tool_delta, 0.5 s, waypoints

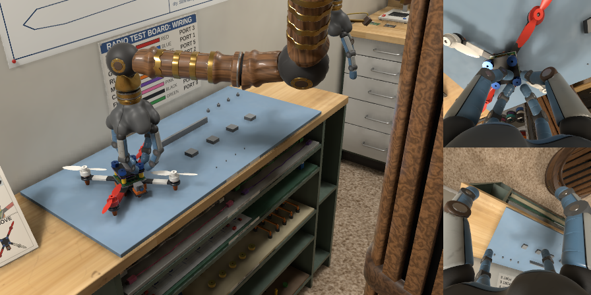R 324 537 1479, 0 100 0, -83 0 -55, 195, tips 0 -110 179, 109 0 179, 0 109 179, -109 0 179. L -238 644 1075, 1 100 1, 39 -1 92, 27, tips 0 23 179, 24 0 179, 0 -23 179, -24 0 179. Base. Camera 1598, -2 49 87, 100 3 0

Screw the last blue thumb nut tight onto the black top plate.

R500500500 L500500499501501375499t500500500i500500500m500500499r500500500 B500500500
